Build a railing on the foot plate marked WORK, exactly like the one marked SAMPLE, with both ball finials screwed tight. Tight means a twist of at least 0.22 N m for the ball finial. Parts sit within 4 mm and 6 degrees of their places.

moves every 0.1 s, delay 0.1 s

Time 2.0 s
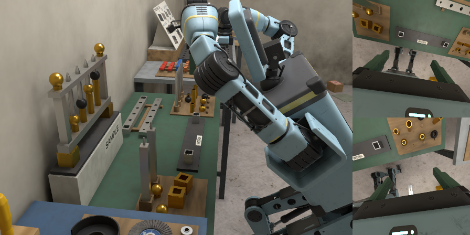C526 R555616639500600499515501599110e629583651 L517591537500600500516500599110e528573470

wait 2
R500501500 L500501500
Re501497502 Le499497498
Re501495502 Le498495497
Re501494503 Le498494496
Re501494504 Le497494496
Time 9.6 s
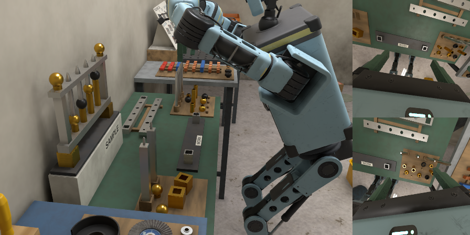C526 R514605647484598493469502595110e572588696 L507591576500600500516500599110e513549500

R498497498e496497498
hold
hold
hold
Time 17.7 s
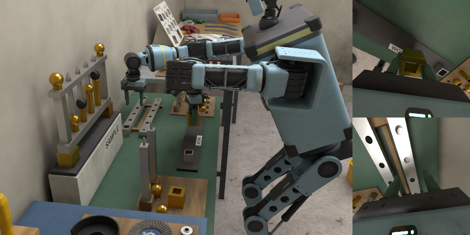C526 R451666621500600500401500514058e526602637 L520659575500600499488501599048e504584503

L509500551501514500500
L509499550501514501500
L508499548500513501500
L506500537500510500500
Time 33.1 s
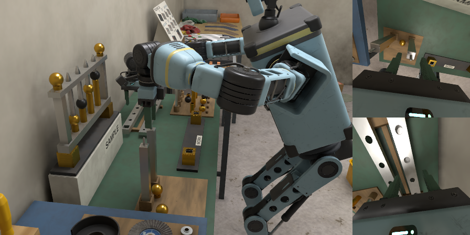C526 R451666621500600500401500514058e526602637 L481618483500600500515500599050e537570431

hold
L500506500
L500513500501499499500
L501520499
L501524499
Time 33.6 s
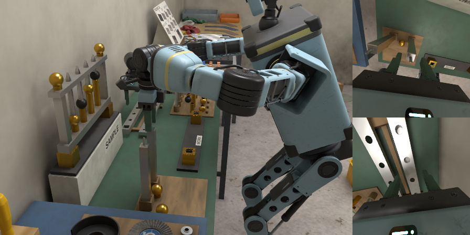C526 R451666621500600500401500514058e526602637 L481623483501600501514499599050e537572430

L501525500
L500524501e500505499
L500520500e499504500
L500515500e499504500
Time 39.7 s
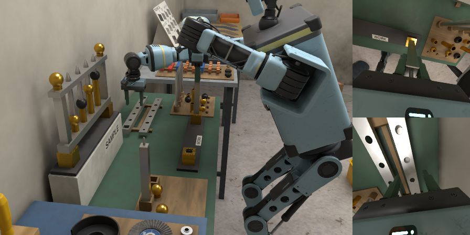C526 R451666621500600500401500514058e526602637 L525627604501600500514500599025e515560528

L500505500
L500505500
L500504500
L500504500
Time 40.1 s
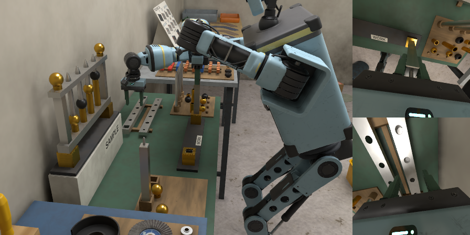C526 R451666621500600500401500514058e526602637 L525629604501600500514500599025e515561528

L500505500
L500505500
L500505500
L500505500
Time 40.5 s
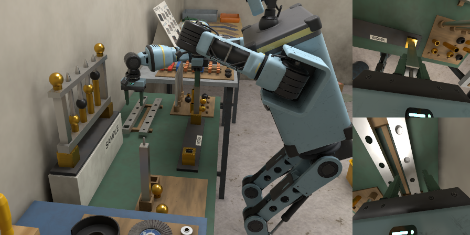C526 R451666621500600500401500514058e526602637 L525631604501600500514500599025e515562529

L500505500
L500505500
L500505500
L500505500
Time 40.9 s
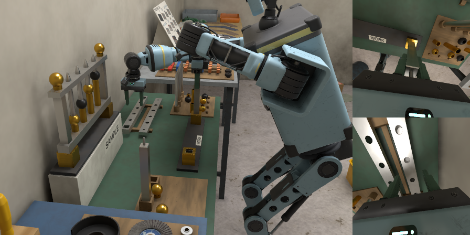C526 R451666621500600500401500514058e526602637 L525634604501600500514500599025e514563529

L500505500
L500506500
L500500500
hold
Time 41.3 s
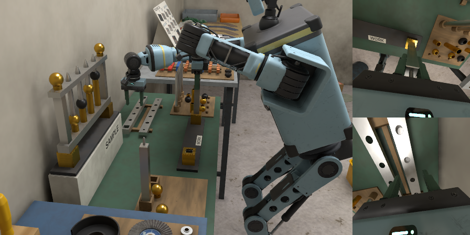C526 R451666621500600500401500514058e526602637 L525634604501600500514500599025e514564529

hold
hold
hold
hold
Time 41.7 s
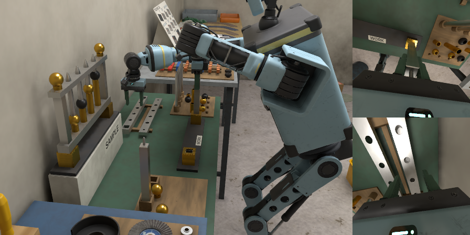C526 R451666621500600500401500514058e526602637 L525634604501600500514500599025e514564529

L500500500500500500514
L500500500500500500512
hold
hold
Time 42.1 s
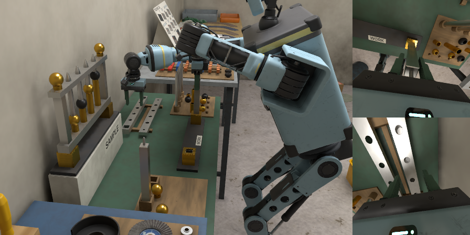C526 R451666621500600500401500514058e526602637 L525634604501600500514500599037e514564529

hold
L500493500
L500485500
L500473500
L500463499
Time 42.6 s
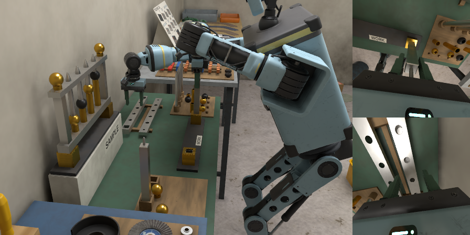C526 R451666621500600500401500514058e526602637 L525630604501600500514500599037e515561528

L500465500
L500474500
L498477494
L496475486500500500504
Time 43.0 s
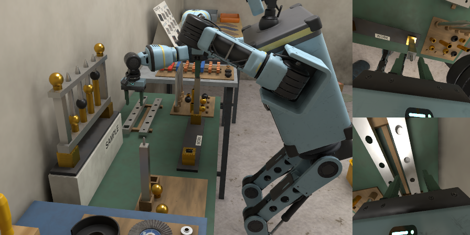C526 R451666621500600500401500514058e526602637 L525616603501600500514500599037e516555526

L491481473e496486471
L486492459
L484499451
L484501449
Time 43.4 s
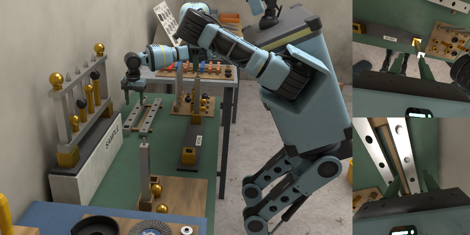C526 R451666621500600500401500514058e526602637 L520610589500600501514499599041e513551509

L483500449
L483500450e498502450
L484500450e502501451
L484500450499501500504e504505451
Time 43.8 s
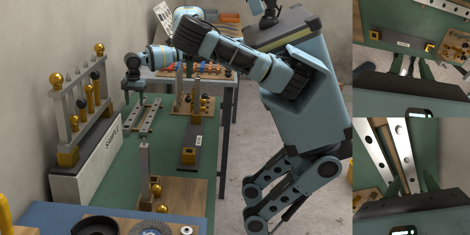C526 R451666621500600500401500514058e526601637 L512610564501600501514499599041e512552487

L483501449e507506452
L483501449
L484499450
L484501450
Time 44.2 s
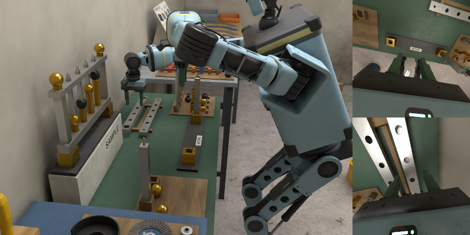C526 R451666621500600500401500514058e526602637 L505610545500600501515499599045e516556465

L483501450e518509457
L483501450
L484500449
L484500449500500500504
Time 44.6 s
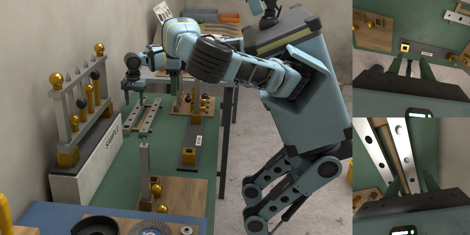C526 R451666621500600500401500514058e526602637 L498610523500600501515499599045e524562447

L483500450e522510470
L483500450
L484500450499500501500
L484501450
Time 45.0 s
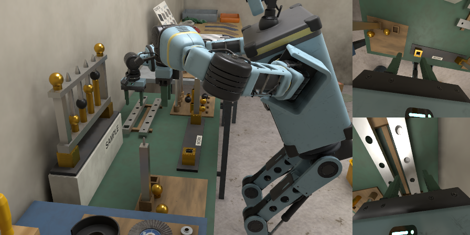C526 R451666621500600500401500514058e526602637 L491610500500600501515499599049e534567435

L483501450
L483501449e517508485
L484500449e517504487
L484500450499500500504
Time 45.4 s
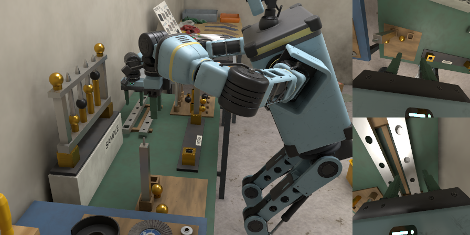C526 R451666621500600500401500514058e526601637 L483611478500600501515499599049e542571427

L485506455
L487512461499500500497
L491517474
L496517489
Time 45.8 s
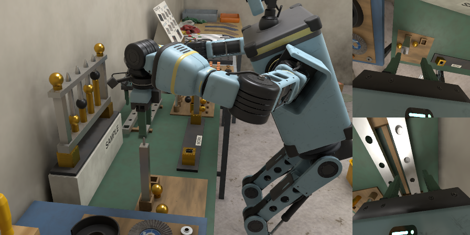C526 R451666621500600500401500514058e526602637 L477614459500600500515500599050e545574425

L499512497
hold
hold
hold
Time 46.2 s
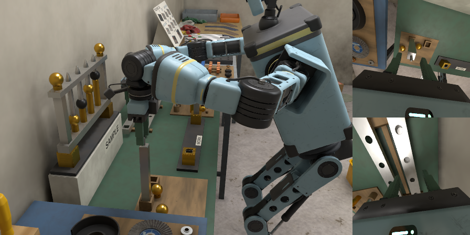C526 R451666621500600500401500514058e526602637 L477618458500600500515500599050e545576424

L500506500
L500513501501499500500
L501520500
L501524500
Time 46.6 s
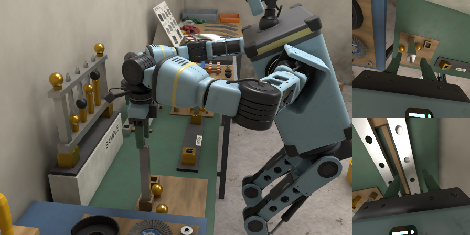C526 R451666621500600500401500514058e526602637 L477623458500600501514499599050e546577424

L501526500
L500524500
L500520500
L500515500
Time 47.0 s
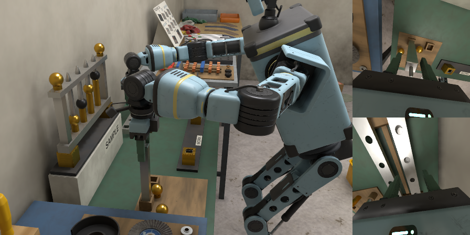C526 R451666621500600500401500514058e526602637 L477634458500600501514499599050e546580423

L500508500
hold
hold
L500499501500500500460
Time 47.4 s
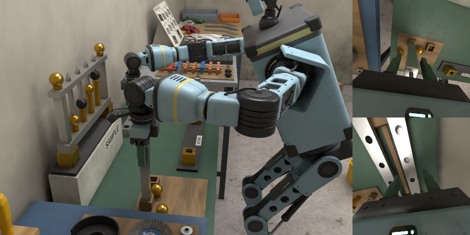C526 R451666621500600500401500514058e526602637 L477636458500600501514499599050e546581423

L500499501500500500460
L500500500500500500460
L500500500500500500467
hold
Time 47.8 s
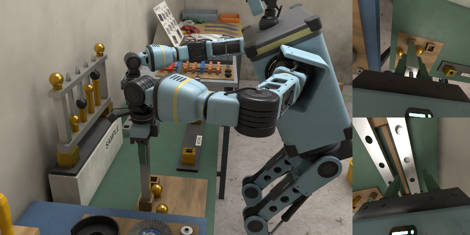C526 R451666621500600500401500514058e526602637 L477636458500600501514499599025e546581423

hold
L500499500
L500493500
L500484500e501494499
L500474500e500491502
L500467501e499490502
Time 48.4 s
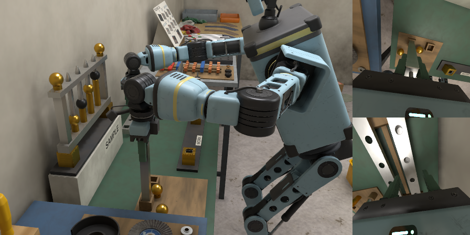C526 R451666621500600500401500514058e526601637 L477631458500600501514499599025e546578423

L503469505e499491502
L507475512
L514486525
L520493537
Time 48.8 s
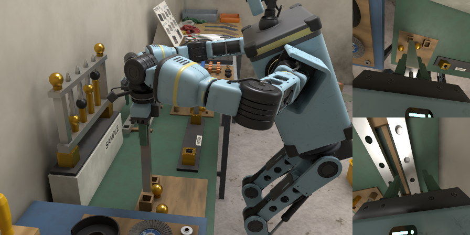C526 R451666621500600500401500514058e526602637 L479619462500600501514499599025e546576424

L524497542
L525499543
L525499543e492493506
L524499543e489489509
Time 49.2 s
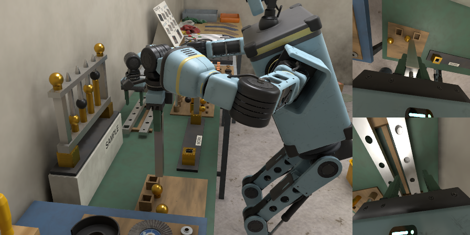C526 R451666621500600500401500514058e526601637 L491618482500600500514500599025e543574426

L524499544501500500500
L525499544
L525499543
L524499543500500500500
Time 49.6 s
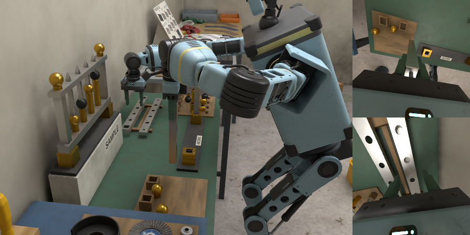C526 R451666621500600500401500514058e526601637 L501618499500600501514499599025e536570432

L523499542e479485523
L522499539e480485525
L517499529e485489520
L510499518
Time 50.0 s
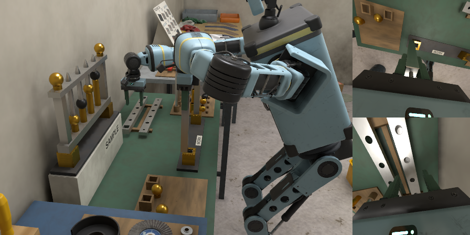C526 R451666621500600500401500514058e526602637 L511618516500600500514500599025e527564442

L504499508
hold
hold
L500500500
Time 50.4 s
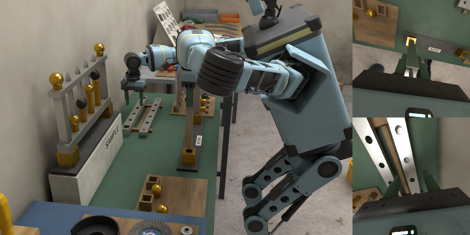C526 R451666621500600500401500514058e526601637 L512618519500600501514500599025e526564443

L501502500
L501504500
L501504500
L501505500
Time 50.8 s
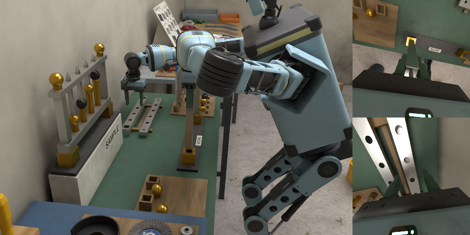C526 R451666621500600500401500514058e526601637 L513620520500600500514500599025e526564443

L501505500
L501505500
L500504500
L500505500
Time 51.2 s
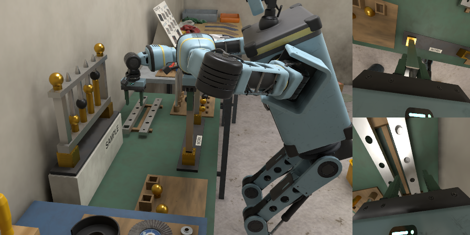C526 R451666621500600500401500514058e526601637 L513622519500600500514500599025e526565443

L500505500
L500505500
L500505500
L500505500
